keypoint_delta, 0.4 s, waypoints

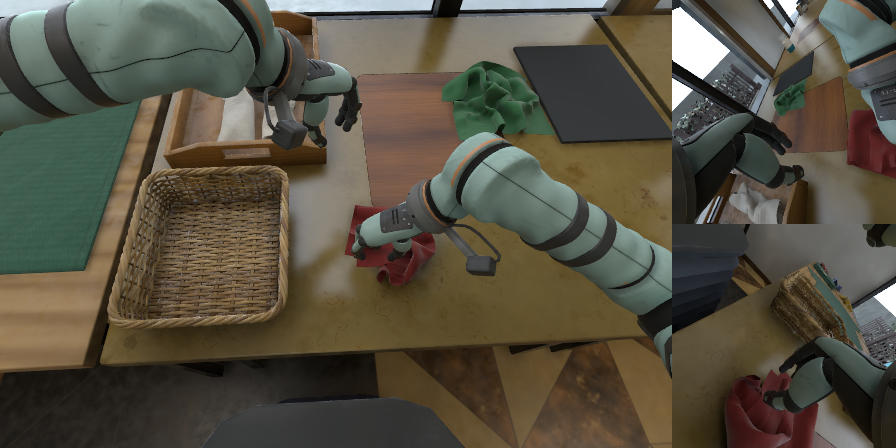R 67 449 195, 3 100 0, -100 3 4, 19, tips 13 18 104, 13 62 106, 5 37 63. L 0 311 308, 7 100 6, -73 9 -68, 27, tips 13 -20 104, 18 -59 105, 4 -59 105. Base. Head -3 46. Camera 484, 1 88 48, 100 -1 0

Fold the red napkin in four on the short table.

R499521501505499499496499500t500500500i500499500m500500500 L500500500497500497504500503t500500500i500499500m500500500 B500500500
